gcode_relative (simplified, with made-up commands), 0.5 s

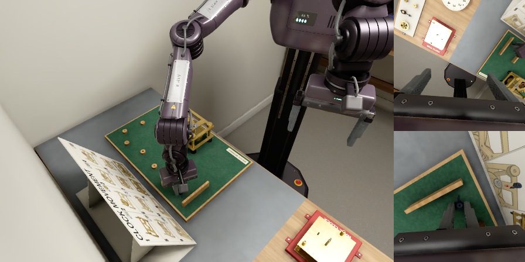R 582 -272 39, -1 0 -100, 67 -74 -1, 18. L 540 62 407, 0 0 -100, 0 -100 0, 110. Base. Camera 999 -26 811, -64 -28 -71, -38 92 -2

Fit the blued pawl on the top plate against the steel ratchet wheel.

T1 G91 G1 X0.1 Y0.0 Z-5.8
